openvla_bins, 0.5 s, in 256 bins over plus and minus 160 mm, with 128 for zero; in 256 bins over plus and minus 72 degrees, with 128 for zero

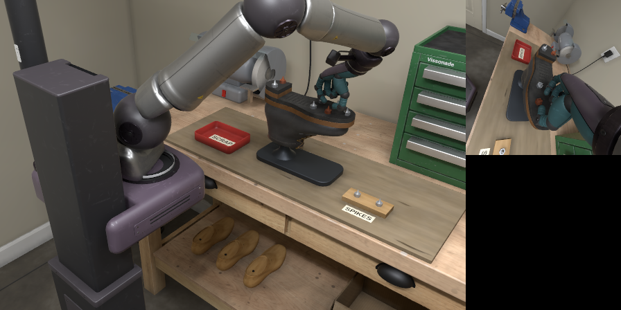R 246 -121 1172, -1 86 51, -48 -45 75, 14, tips 17 26 106, 17 68 108, 6 43 74, -10 40 66, -22 39 58. Base. Camera 727, 1 -86 -51

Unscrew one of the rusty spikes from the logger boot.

127 129 126 126 208 176 37 128 128 128 128 128 128 128 128 128 128 128 128 128 128 128 128 128 128
